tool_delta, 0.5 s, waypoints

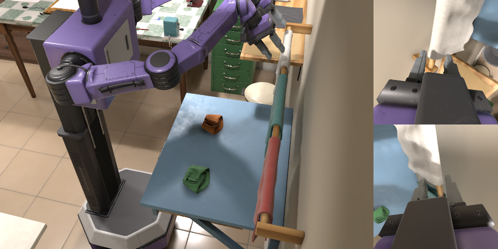R 276 672 1037, 62 77 -16, 74 -64 -20, 40. L 318 675 1213, 70 69 -18, -67 72 18, 39. Base. Camera 1865, -2 70 72, 100 3 0

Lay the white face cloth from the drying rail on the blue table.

R499501509503500500500 L502514510534500500500 B500500500
